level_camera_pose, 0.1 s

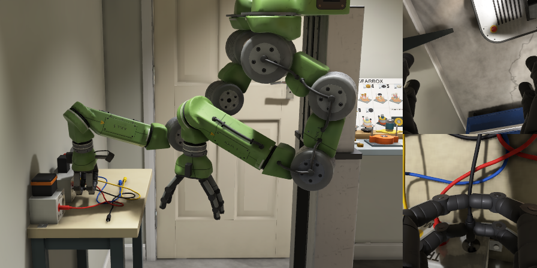R -350 518 1483, 0 97 24, 1 24 -97, 0, tips 18 -6 131, 18 6 131, -18 11 130, -18 -10 129. L -22 474 1234, -4 100 9, 95 7 -32, 126, tips 18 74 147, 18 -74 147, -18 -74 147, -18 74 147. Base. Camera 550, 0 22 98, 100 -1 0
R412630621500597524501524403000t500500500i500500500m500500500r500500500 L495618559496600509595507468126t500500500i500500500m500500500r500500500 B500500500

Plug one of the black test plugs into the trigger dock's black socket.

R411630621499597524501524403000t500523479i500467466m500468471r500532472
